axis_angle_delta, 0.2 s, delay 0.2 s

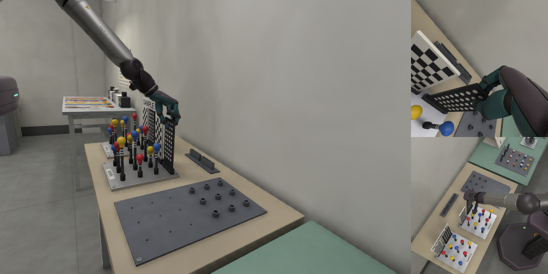R 564 215 1021, 11 -26 -96, 97 22 5, 1, tips 16 41 123, 23 57 125, 6 56 124, -10 43 56, -22 42 51. Base. Camera 369 -553 1208, 40 87 -27, 91 -40 8

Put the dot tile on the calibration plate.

position: 0.0 0.2 -1.5; rotation: 0.99 0.16 -0.05 3.1; gripper: 0.0; thumb: 0.1 1.8 -0.8; index: -0.1 -1.1 -0.4; middle: -0.1 -1.0 -0.5; ring: 0.0 0.0 0.0; little: 0.0 0.0 0.0
base: 0.0 0.0 0.0
